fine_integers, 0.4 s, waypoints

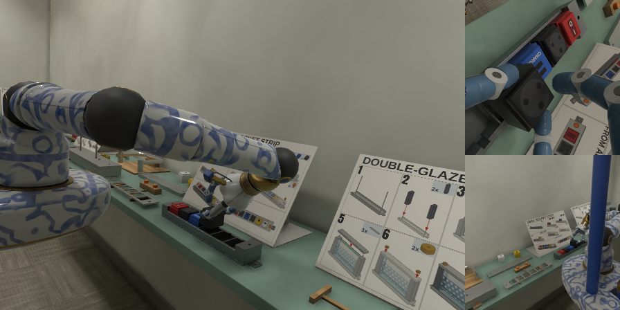R 454 -138 87, -17 78 -60, 77 49 41, 39, tips 0 -32 147, 16 9 143, -28 16 147. Base. Camera 92 -790 338, 53 84 -15, 85 -52 10
45426,-13812,8703,-9571,-22266,-9782,3917,0,-3202,14659,1589,939,14310,-2784,1633,14675,0,0,0

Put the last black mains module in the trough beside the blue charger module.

45383,-13864,7191,-9581,-22288,-9766,2358,0,-2371,14398,1634,921,14314,-1871,452,14253,19,23,0
